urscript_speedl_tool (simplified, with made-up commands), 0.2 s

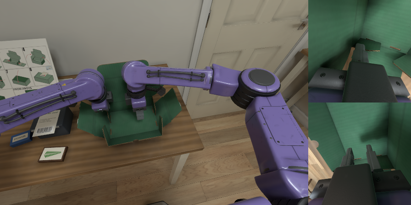R -61 498 370, 0 100 0, -20 0 98, 33. L -208 491 401, -7 93 35, 19 36 -91, 0. Base. Camera 569, 0 76 65, 100 0 0

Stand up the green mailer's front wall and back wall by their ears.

right: speedl(in_tool([-0.148, -0.135, -0.062, -0.01, 0.01, 0.00]), a=5)
right: rq_move(178)
left: speedl(in_tool([0.000, 0.000, 0.000, 0.00, 0.00, 0.00]), a=5)
left: rq_move(255)
set_base([0.000, 0.000, 0.00])
